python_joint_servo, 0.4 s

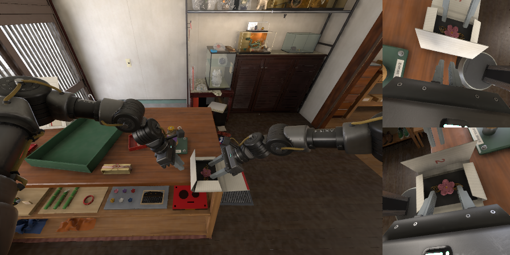R joints 97 23 -124 95 -14 23 -108, 519 -12 34, -13 72 -68, 98 18 0, 51. L joints 101 37 -113 116 -42 2 -91, 497 120 64, 10 -49 -87, -98 -19 0, 13. Torso joints 646. Base. Camera 135 14 554, 78 13 -62, 17 -99 0
right.servo_j([1.686, 0.402, -2.172, 1.665, -0.243, 0.402, -1.890])
right.gripper.move(0.051)
left.servo_j([1.770, 0.650, -1.964, 2.019, -0.738, 0.041, -1.592])
left.gripper.move(0.013)
torso.move(0.646)
base.move(0.000, 0.000, 0.000)

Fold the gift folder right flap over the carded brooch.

right.servo_j([1.634, 0.442, -2.176, 1.635, -0.196, 0.441, -1.945])
right.gripper.move(0.039)
left.servo_j([1.771, 0.643, -1.961, 2.018, -0.739, 0.040, -1.585])
